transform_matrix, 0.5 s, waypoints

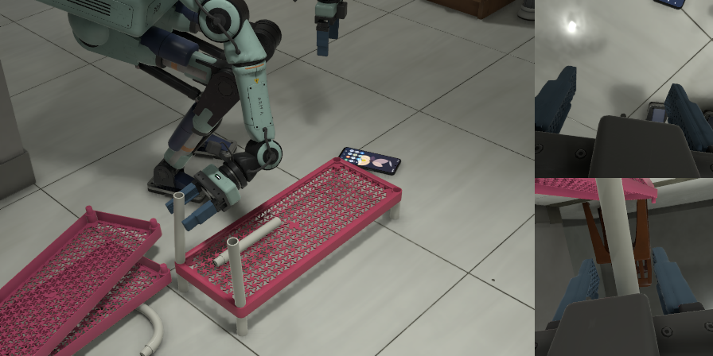R 162 -423 212, -57 -76 -31, 81 -59 -4, 58. L 294 265 296, 0 0 -100, 0 -100 0, 94. Camera 756 -1550 1222, -27 76 -59, 95 32 -3
right matrix: 0.156 0.806 -0.572 0.162 0.272 -0.591 -0.759 -0.423 -0.950 -0.037 -0.312 0.212; gripper: 0.058
left matrix: 1.000 0.000 0.000 0.294 0.000 -1.000 0.000 0.265 0.000 0.000 -1.000 0.296; gripper: 0.094

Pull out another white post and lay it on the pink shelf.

right matrix: 0.160 0.806 -0.571 0.162 0.268 -0.592 -0.760 -0.423 -0.950 -0.032 -0.311 0.213; gripper: 0.000
left matrix: 1.000 -0.001 0.000 0.294 -0.001 -1.000 0.000 0.265 0.000 0.000 -1.000 0.296
